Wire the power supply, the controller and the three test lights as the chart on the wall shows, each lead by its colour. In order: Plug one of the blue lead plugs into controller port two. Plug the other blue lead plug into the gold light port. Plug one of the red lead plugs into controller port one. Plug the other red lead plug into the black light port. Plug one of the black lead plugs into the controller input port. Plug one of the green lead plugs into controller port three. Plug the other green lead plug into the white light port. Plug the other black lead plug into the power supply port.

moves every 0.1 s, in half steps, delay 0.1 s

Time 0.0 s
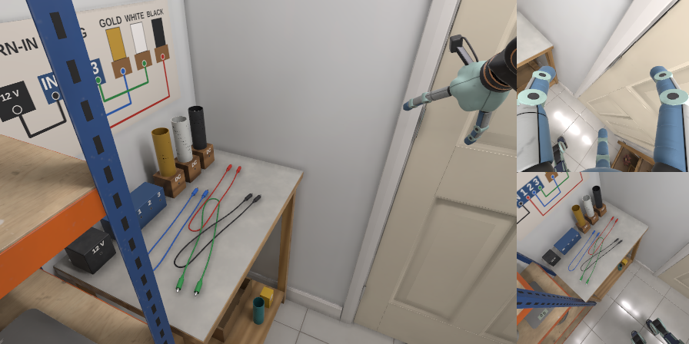C535 R602564403509567574599497490142t500418647i571541647m429541647e602482278

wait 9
Rt500501500i499500500m501500500
R500504500t500512500i490494500m510494500
R500508500
Rt500510499i491495499m509495499
Rt500507499i491495499m509495499
Rt500506500i490494500m510495500
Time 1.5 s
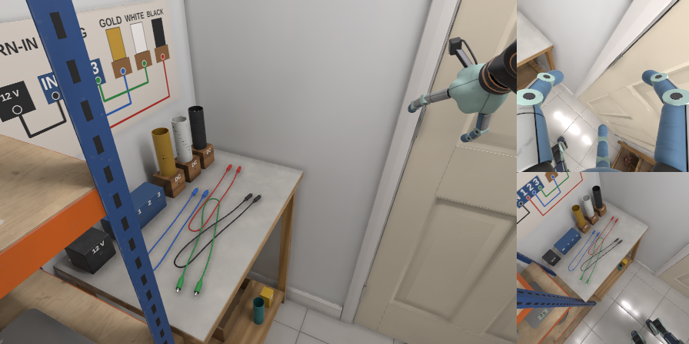C535 R602565403509567573599497490121t500432647i559534647m441534647e602482279

Rt500505500i490494500m510494500
Rt500506500i489494500m511494500
Rt500507500i490494500m510494500
Rt500508500i490494499m510494499
Rt500509500i490494495m510494495
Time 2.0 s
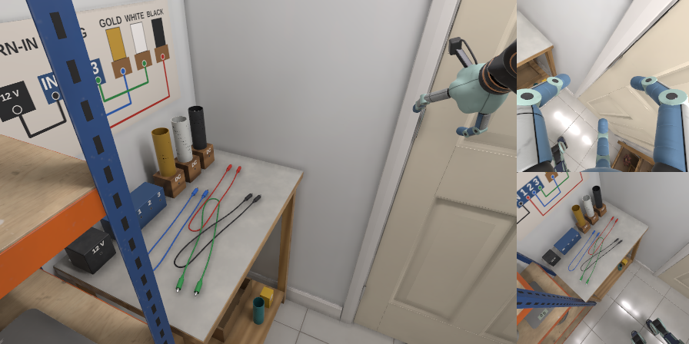C535 R602565403509567574599497490092t500441646i545526647m455526647e602482279

Rt500509500i490494491m510494491
R496502500500498500500t500509500i488493488m512493488
R481506502499494502500t500512495i490494491m510494491
R458514504498488504500t500512491i491495495m510494495
R428524505498478504500t500512488i492495498m508495498
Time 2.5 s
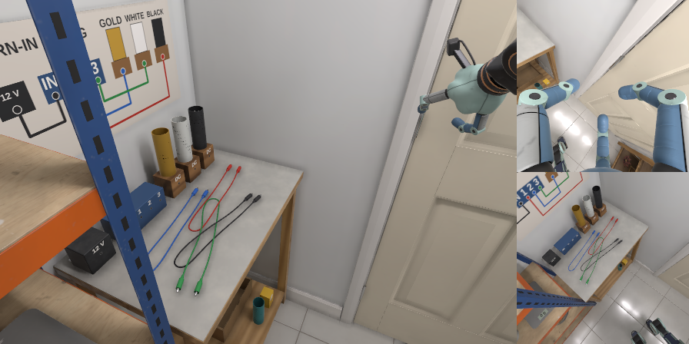C535 R599566403506567574600498493052t500459644i526515634m474515634e603482280

R399534502497470505500t500512491i495497499m505497499
R375540497499462506500t500509495i495497500m505497500
R354544489501456507500t500506498i496498500m504498500
R337548478501454507500t500505499i496498500
R324550463503452508500t500504500m502499500
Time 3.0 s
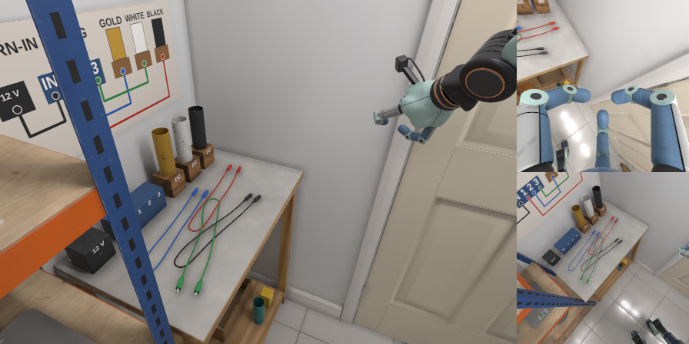C535 R571574403483568571598502522030t500473633i518510633m482510633e602482288

R317554446507452508500t500507500
R322554431513454506500t500504499i497498498m503498498
R332550420514456503500t500507496i491495494m509495494
R346548409516460499500t500501499i498499499m503498499
R363550402518464495500t500504499i495497498m505497498
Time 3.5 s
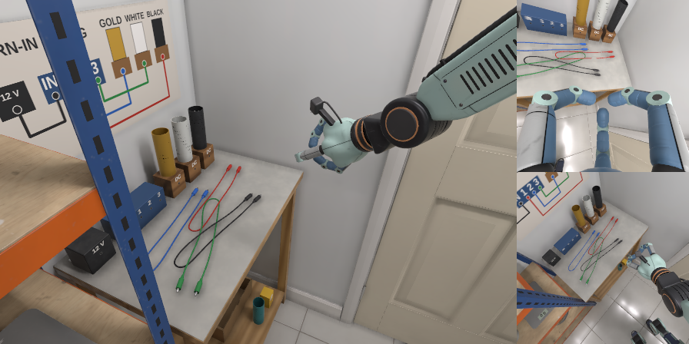C535 R524587388452562562580502560016t500481631i513507630m487508630e592485302

R386550400520468492500t500499503i505503504m495503504
R407548399520472490500t500499502i505503503m495503503
R426546401522476486500
R445544407523478485500
R461540416521482484500
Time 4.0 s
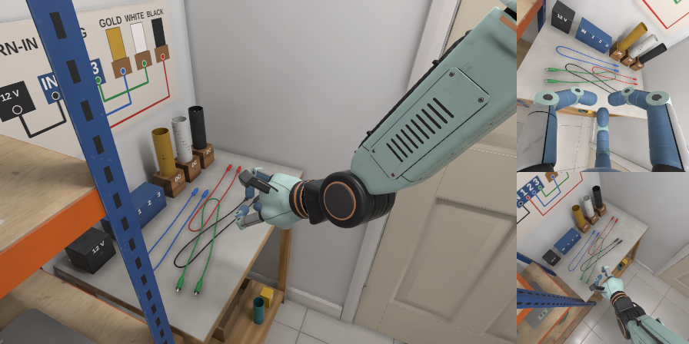C535 R494601362442556559560482578019t500482632i515509632m485509632e574491305

R474534430519486485500
R486528442516490486500
R492522456512492488500
R496514471509494491500
R498506486
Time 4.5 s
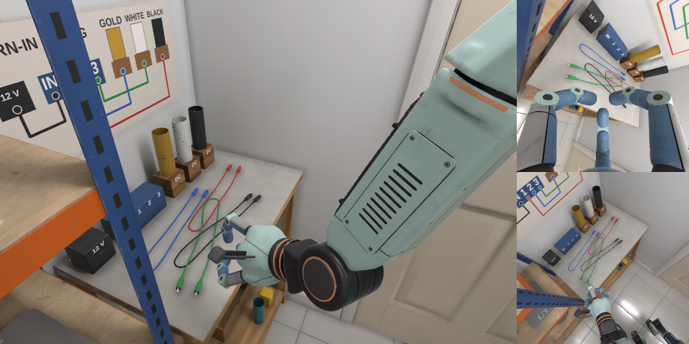C535 R487609343442554561546460579020t500482632i516509632m484509633e562496301

R500502496
hold
hold
hold
B503498502
B510493506
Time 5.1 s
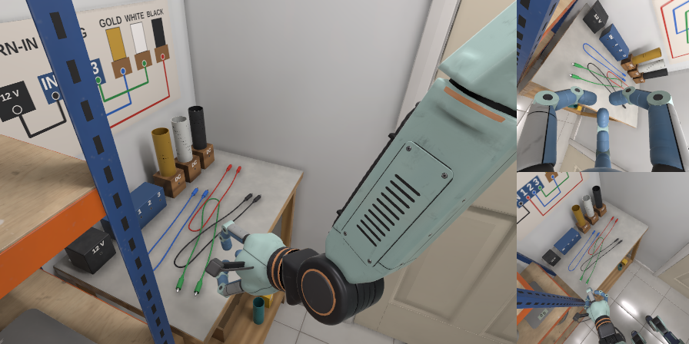C535 R487610341442554561544458579020t500482632i516509632m484509633e561497300

B519487511
B527481515
B534476519
B540472523
B545470526
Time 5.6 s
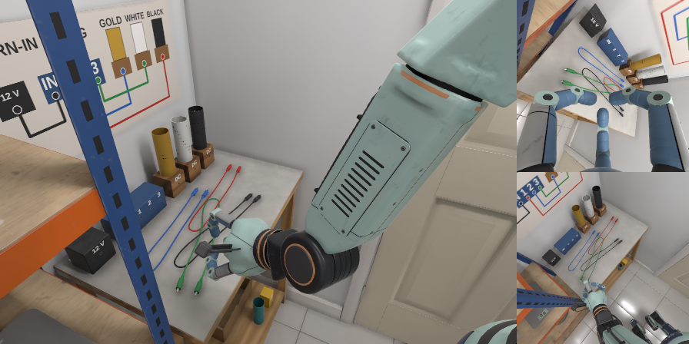C535 R480610350439554558540458581020t500482632i516509632m484509633e557497311

B548468528
B550467529
B550466529
B548467528
B545469526
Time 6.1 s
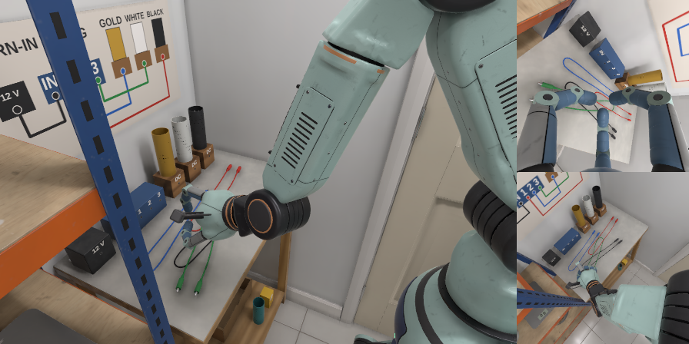C535 R462610369433554550530458586020t500482632i516509632m484509633e542497341

B541472524
B536476521
B529480517
B521485513
B513491508
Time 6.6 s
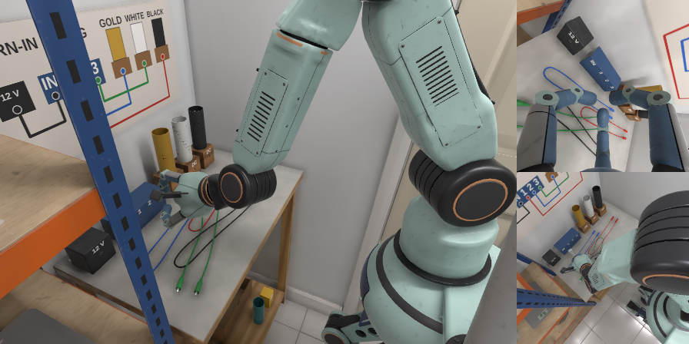C535 R450611380429555545524458588020t500482632i516509632m484509633e532497357

hold
hold
hold
hold
hold
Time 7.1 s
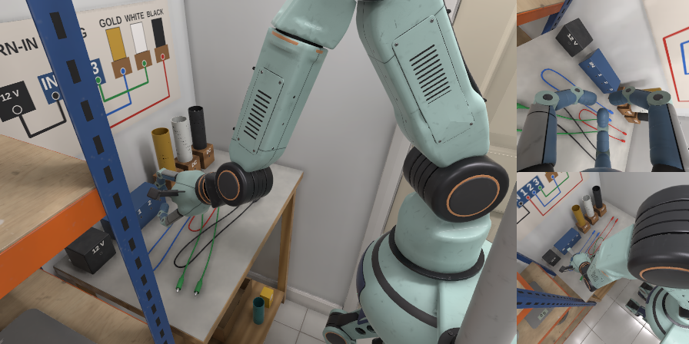C535 R449610380429554545523458588020t500482632i516509632m484509633e532497358

hold
hold
hold
R499506511500508500500
R498516521500516500500
R496526536498524499500
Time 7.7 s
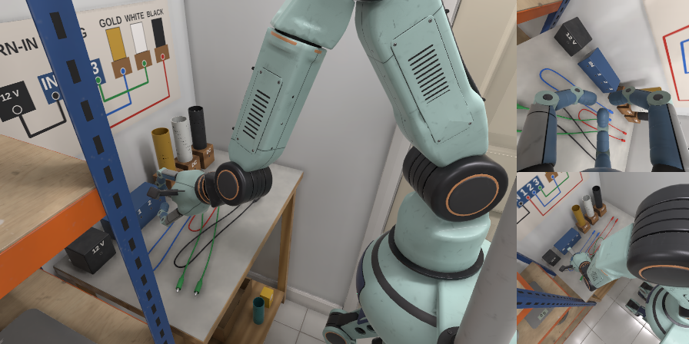C535 R449611382431554547527458587020t500482632i516509632m484509633e529498358

R494530548498532499500
R495536560499534497500
R494542566497536496500
R494544573497538496500
R494544573495536496500
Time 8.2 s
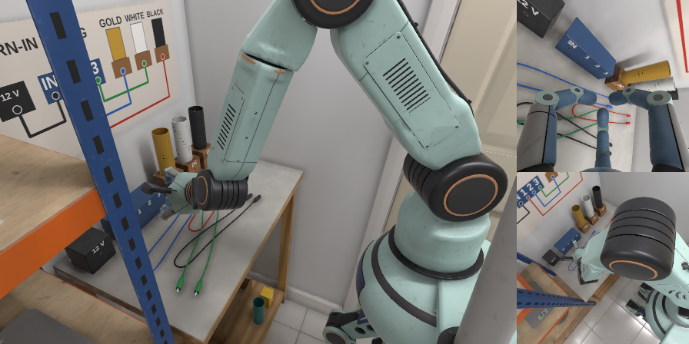C535 R448620396447556563549459577020t500482632i516509632m484509633e520505360

R494544573493536496500
R494542573493536496500
R493544570491534496500
R493542565489534495500
R494538557488534497500
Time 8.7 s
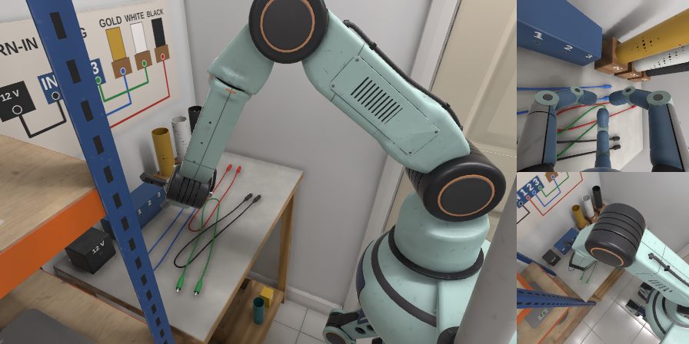C535 R448633416473563573571461559021t500482632i516509632m484509633e510518367

R494538553486534497500
R494536544486532497500
R495532538485532499500
R497524525487528500500
R497518514488522501500
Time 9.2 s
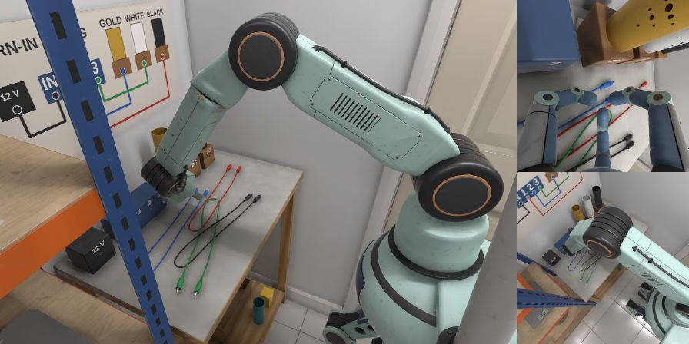C535 R447644430500573568587466536021t500482632i516509632m484509633e502531376

R498514508491518500500
R500508504493512501500
R499504502496506500500
hold
hold
